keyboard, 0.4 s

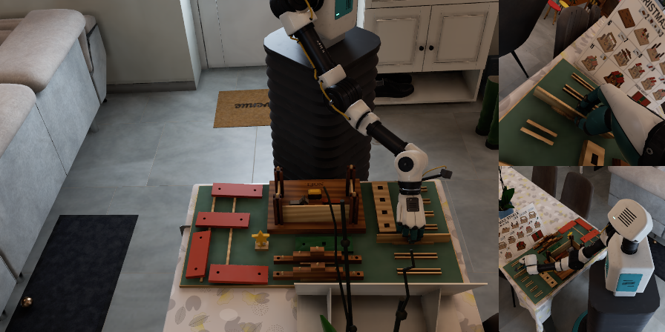R 376 1213 1016, 0 100 0, -6 0 -100, 2, tips 15 37 124, 23 54 126, 6 54 126, -10 40 63, -21 39 57. Base. Camera 1254, -6 66 75, 100 9 0

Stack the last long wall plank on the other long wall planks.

> r20 x2 thumb 0 -1 0 middle 0 -1 -1 ring 0 0 -3 little 0 0 -2
